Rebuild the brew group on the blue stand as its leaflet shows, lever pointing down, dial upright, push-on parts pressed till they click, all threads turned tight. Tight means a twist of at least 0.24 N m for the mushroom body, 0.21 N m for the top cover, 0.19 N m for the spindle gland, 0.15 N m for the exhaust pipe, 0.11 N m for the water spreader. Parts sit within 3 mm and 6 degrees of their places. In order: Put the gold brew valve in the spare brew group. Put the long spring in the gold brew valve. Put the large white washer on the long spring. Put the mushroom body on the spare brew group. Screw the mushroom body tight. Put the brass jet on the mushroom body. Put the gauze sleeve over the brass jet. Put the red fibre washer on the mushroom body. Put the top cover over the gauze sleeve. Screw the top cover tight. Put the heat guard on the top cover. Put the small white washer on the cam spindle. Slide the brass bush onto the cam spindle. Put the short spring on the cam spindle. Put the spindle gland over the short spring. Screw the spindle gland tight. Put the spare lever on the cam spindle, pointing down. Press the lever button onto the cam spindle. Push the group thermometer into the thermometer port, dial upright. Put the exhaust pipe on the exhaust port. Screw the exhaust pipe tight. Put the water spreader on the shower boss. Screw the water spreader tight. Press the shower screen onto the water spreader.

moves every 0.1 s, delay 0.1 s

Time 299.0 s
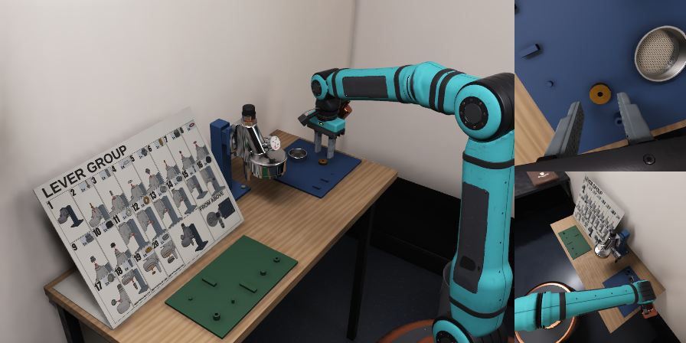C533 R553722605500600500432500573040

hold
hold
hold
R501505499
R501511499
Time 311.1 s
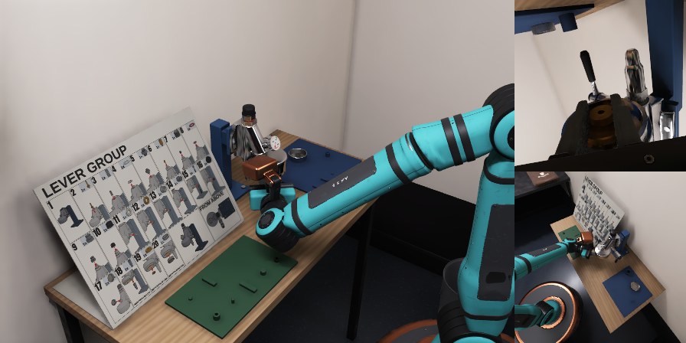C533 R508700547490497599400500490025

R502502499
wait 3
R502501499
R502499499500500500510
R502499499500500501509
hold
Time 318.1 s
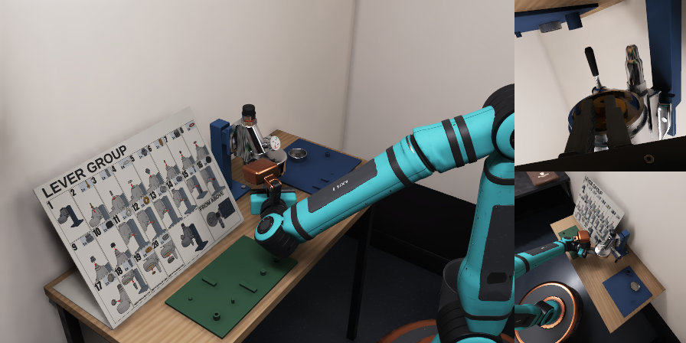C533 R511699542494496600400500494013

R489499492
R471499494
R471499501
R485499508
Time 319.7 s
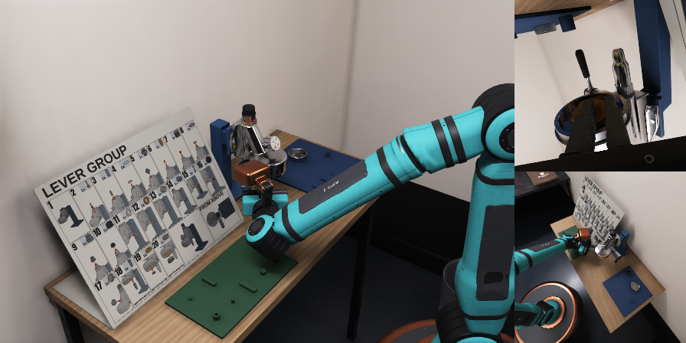C533 R504699541495496600400500495012

R525498504
R528498504
R520498498
R510499494
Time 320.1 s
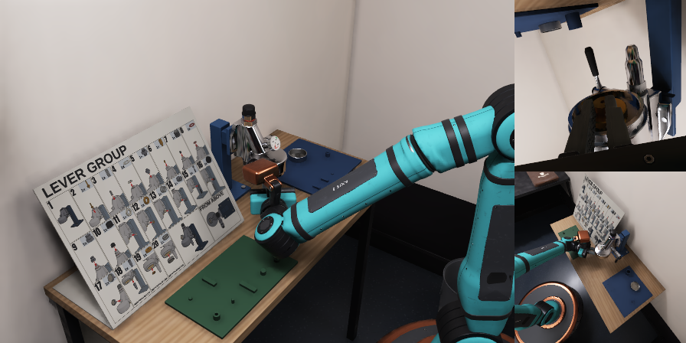C533 R511699542494496600400500494013

R488499492
R471499494
R471499501
R485499508
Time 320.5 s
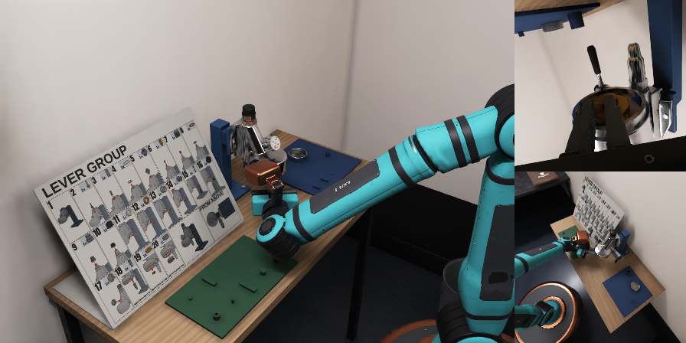C533 R507699540495496600400500495012

R505498509
R518497506
R525497504
R527498503
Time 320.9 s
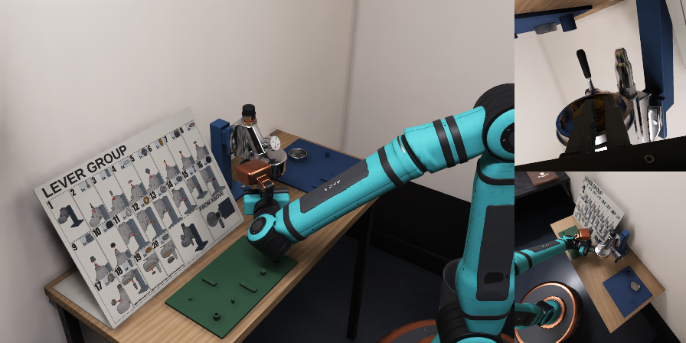C533 R507699541495496600400500495012

R520499498
R511499494
R495499493
R482499494
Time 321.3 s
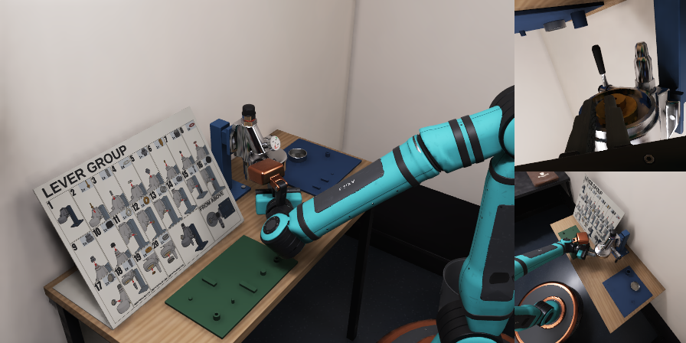C533 R513699541494496600400500494012

R482499497
hold
hold
hold
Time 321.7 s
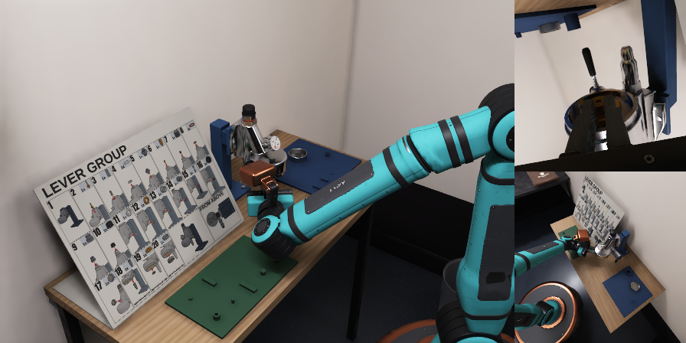C533 R507699540495496600400500495012

hold
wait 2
R497499500
R493499501
R491499504
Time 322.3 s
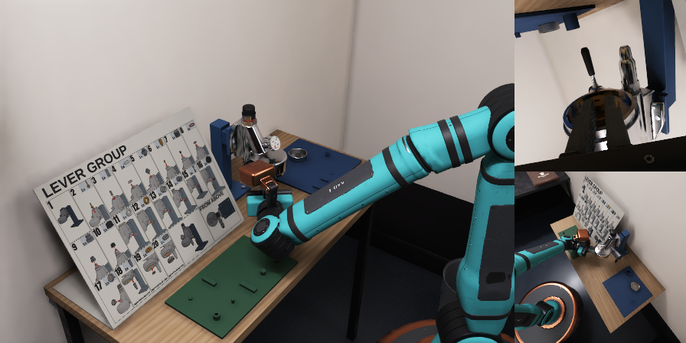C533 R507699540495496600400500495012

R494498508
R505498507
R516498505
R524498504
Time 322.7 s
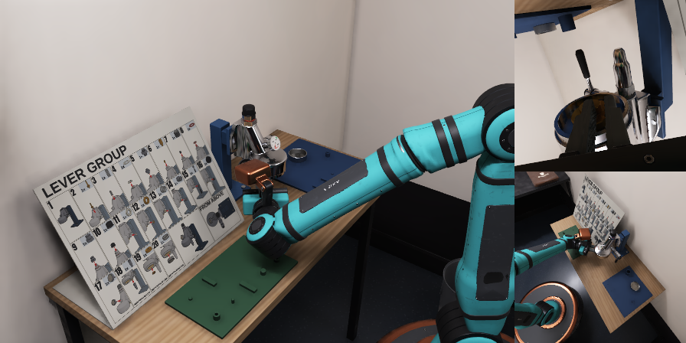C533 R506699541495496600400500495012

R527498503
R520498498
R510499494
R488499493
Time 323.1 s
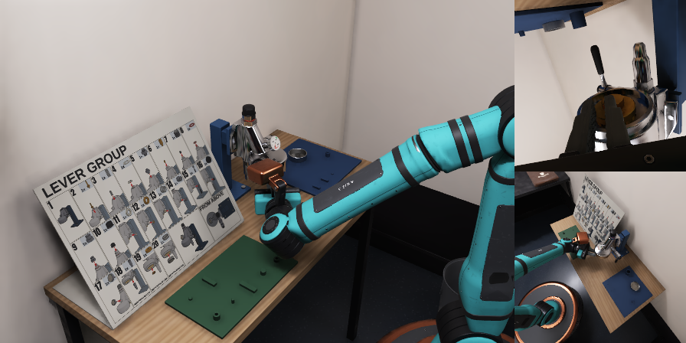C533 R512699541494496600400500494012

R471499493
R471499501
R485498507
R505498509
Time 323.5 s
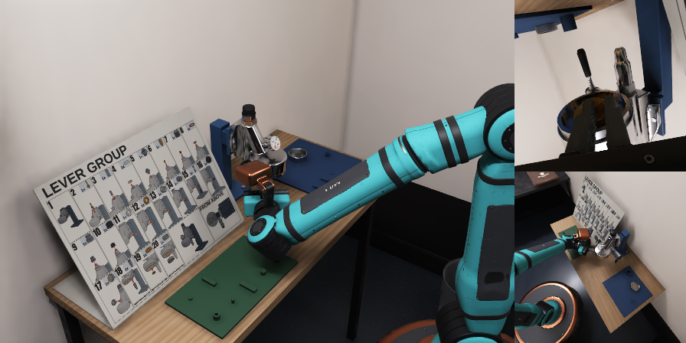C533 R504699541495496600400500495012

R518497506
R525498504
R527498503
R520499498
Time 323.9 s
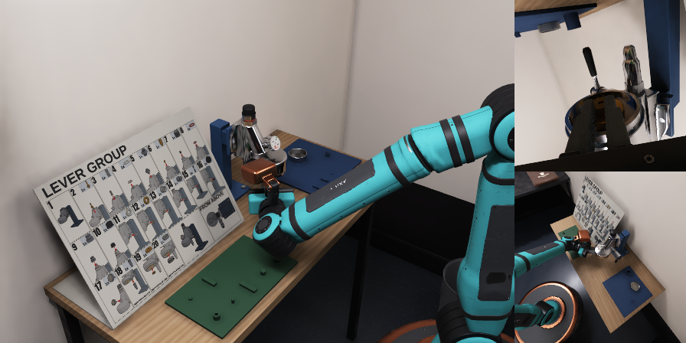C533 R510699542494496600400500494012

R510499494
R488499492
R470499493
R471499500
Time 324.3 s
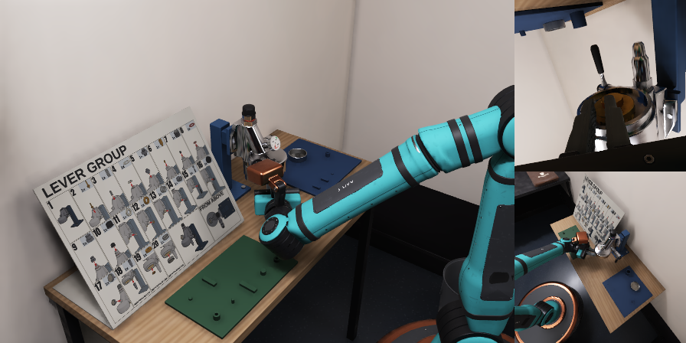C533 R510699540495496600400500495012

R485499508
R505498509
R518498506
R525498504
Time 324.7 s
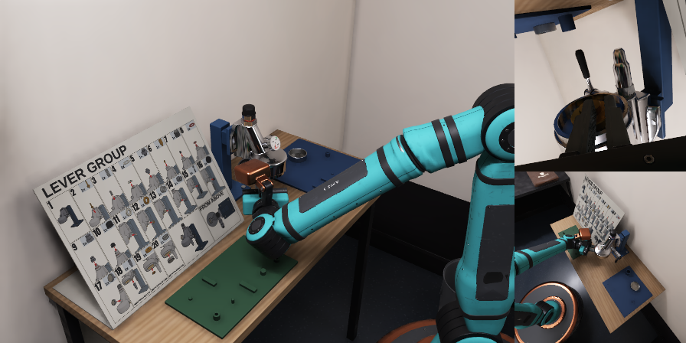C533 R506699541495496600400500495011

R527498503
R520498498
R510499494
R488499492
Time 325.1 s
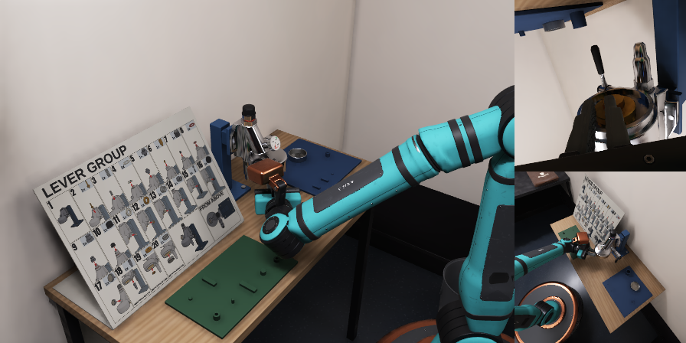C533 R513699541494496600400500494012

R470499493
R471499501
R485499508
R505498509
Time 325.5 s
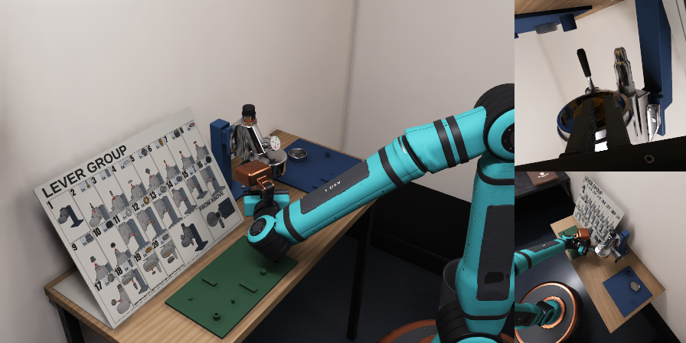C533 R504699541495496600400500495012

R518497506
R525498504
R528498503
R520499498
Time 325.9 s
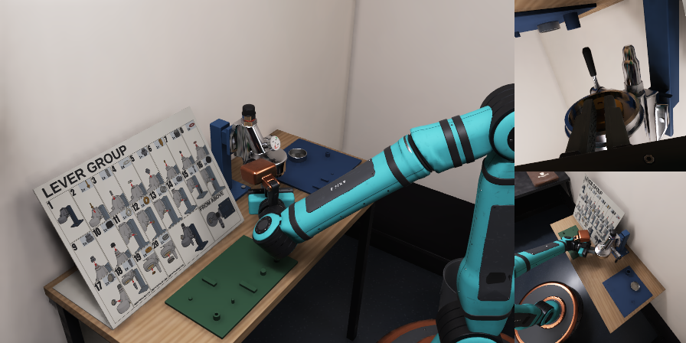C533 R509699541494496600400500494014

R514499494500502500500
R503499494500509500500
R494499496500517500522
R488499499500525500500
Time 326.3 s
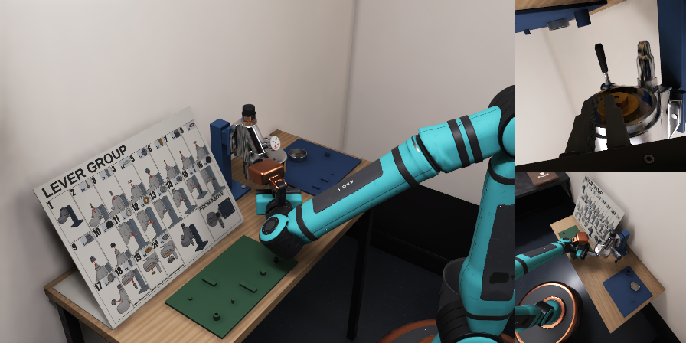C533 R512699540502496600400500502013

R486499500500529500500
R486499499500528500500
R489499498500524500500
R494499498500515500500
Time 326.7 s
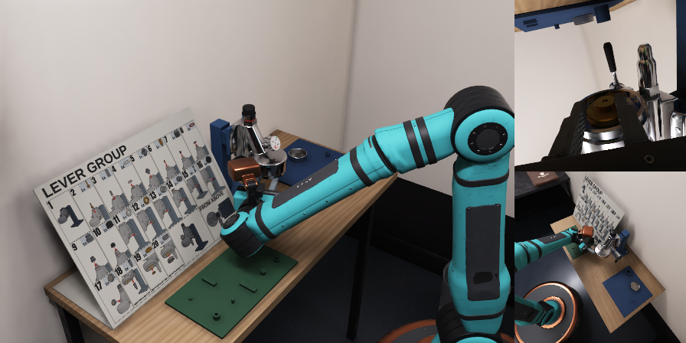C533 R508699541530497595405500530034

hold
hold
hold
hold
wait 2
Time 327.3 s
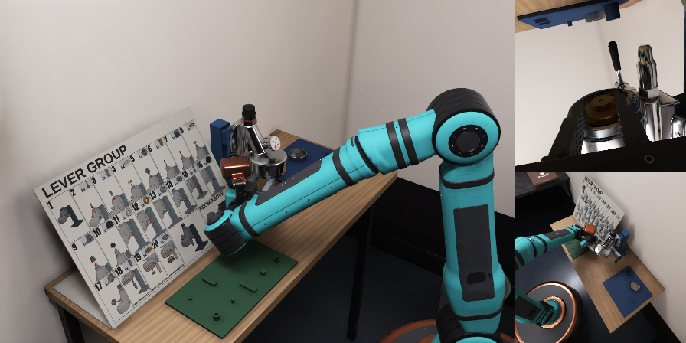C533 R506699540539497592408500539034

R501498500
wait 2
R504498507
R506498513
R508498517
R508498516
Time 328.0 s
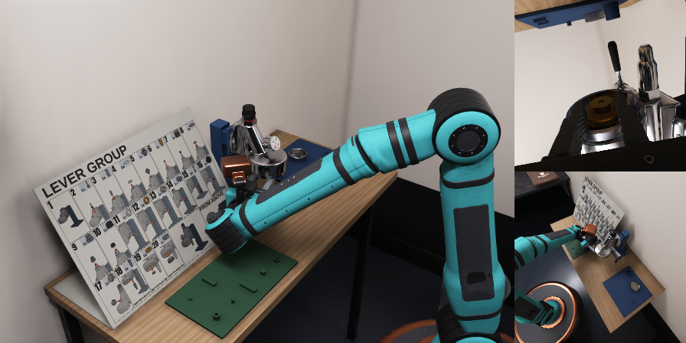C533 R507699543539497592408500539034

R506498511
hold
hold
hold
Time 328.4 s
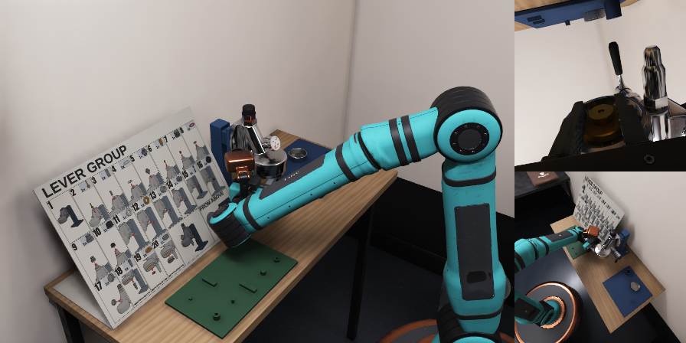C533 R509699547539497592408500539034

R501499500500501501466
hold
hold
R501499500500500500500
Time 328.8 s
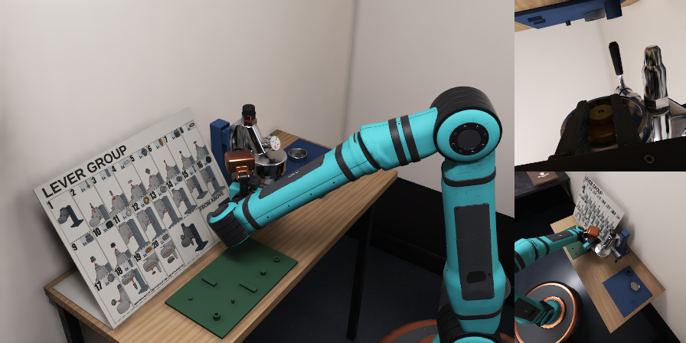C533 R509699547539497592408500539025

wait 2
R501499500500492500500
R500499500500484500500
R499499500500474500500
R499499500500468500500
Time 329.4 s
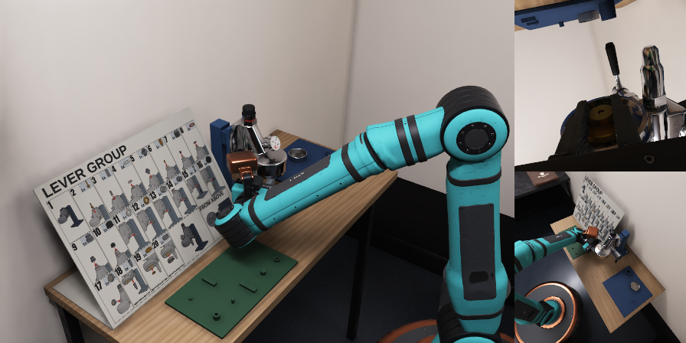C533 R509699547531497595405500531026

R499499499500469500500
R499499498500476500500
R500499498500486501500
hold
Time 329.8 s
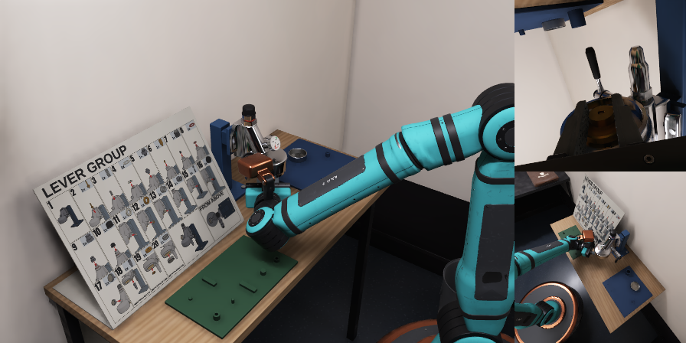C533 R508699547498496600400500498027

hold
R501499499500498500500
hold
hold
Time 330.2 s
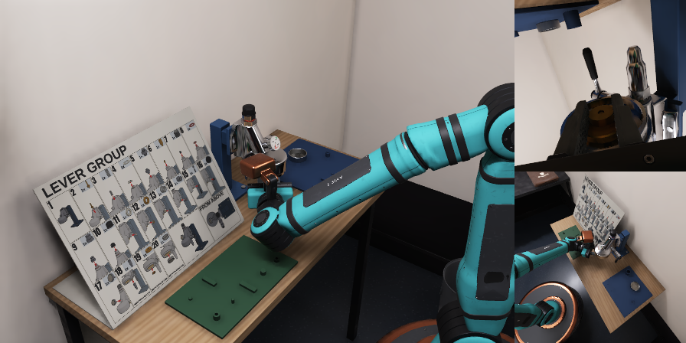C533 R508699547496496600400500496027

R501498499500491500500
R500498499500483500500
R499498500500474501500
R499498499500469501500
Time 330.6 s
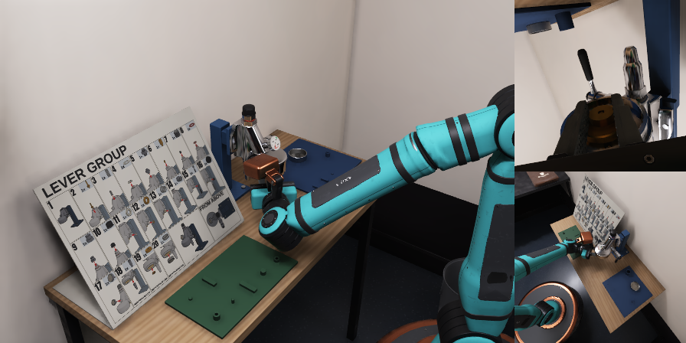C533 R508699547480496598402500480027

R500498498500471500500
R501498497500478500500
R502498497500487500500
hold
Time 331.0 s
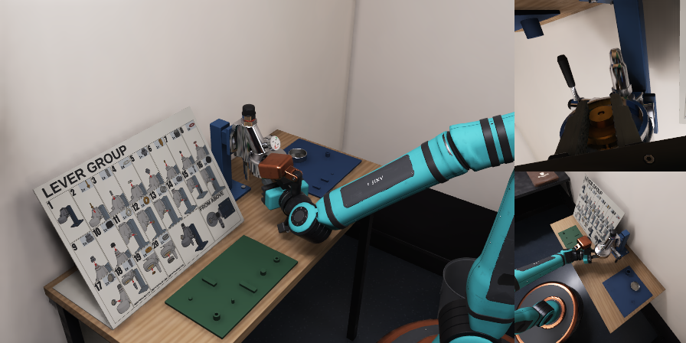C533 R507699547454496589411500454025

hold
hold
hold
R502498498500498500510
R502498498500498501509
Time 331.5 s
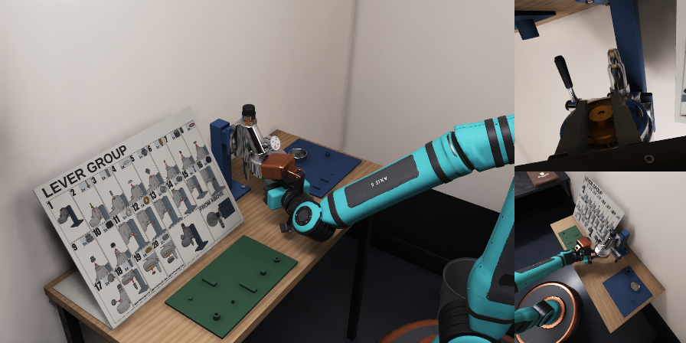C533 R507699547453497588412500453032

hold
hold
hold
hold
R504499495
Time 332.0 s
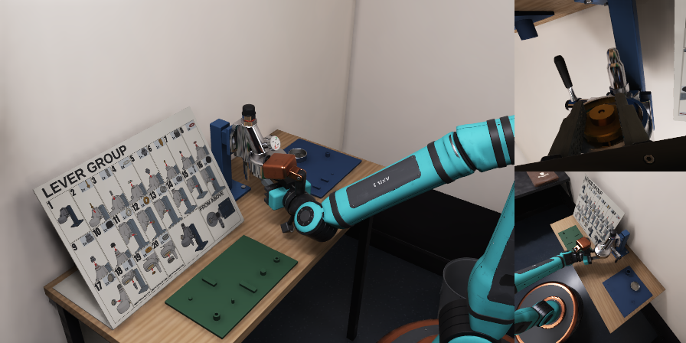C533 R507699547452496587412500452034

R508499487500500500500
R513500479
R516500473
R518502475498501499538
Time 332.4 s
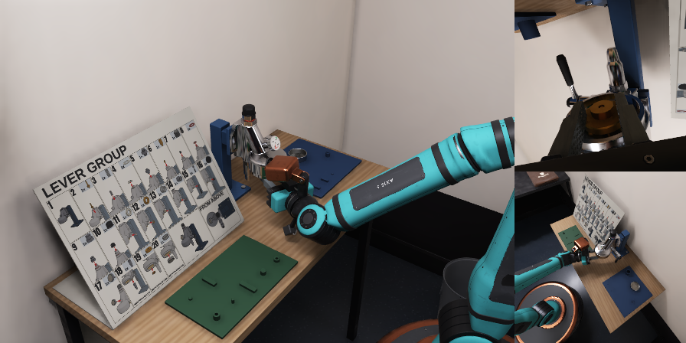C533 R510699542452496587413500452034

R520505483495502498500
R526511497490504497500
R533518512483506495500
R542523527476509493500
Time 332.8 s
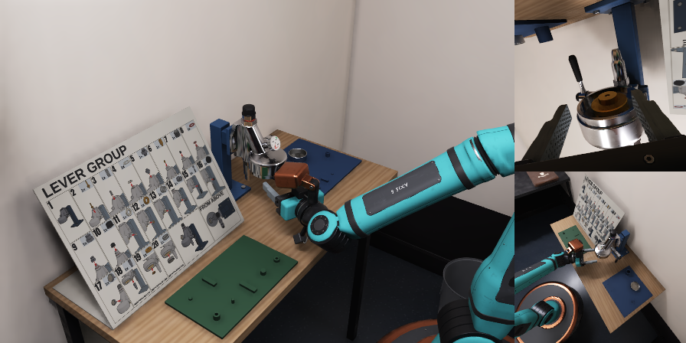C533 R517702538454504589411499454072

R548525538470510491500
R551520546471511488500
R550510552476512483500
R549502555484511474500
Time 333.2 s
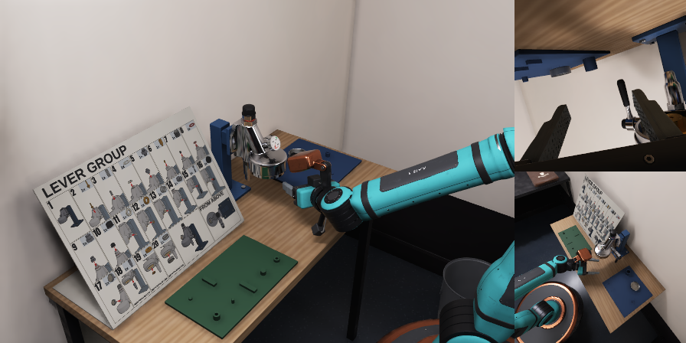C533 R533710551467537587406497466072

R547498557490510465500
R547498555492507457500
R544501552490503451500
R539503548487498449500
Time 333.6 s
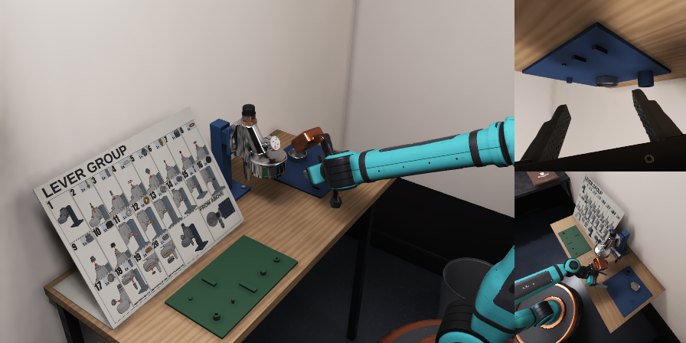C533 R549710570496556583409532474072

R529505545483491450500
R519507544480484453500
R505509545476477459500
R493511546473472467500
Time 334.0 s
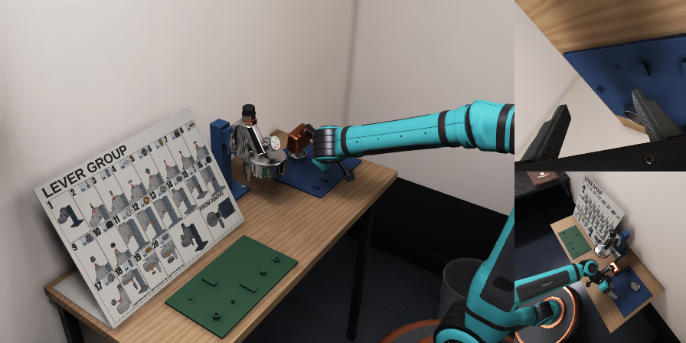C533 R558712584520565574438566459072

R480512546469471477500
R471512544466471486500
R462511540462474496500
R458510534460477503500
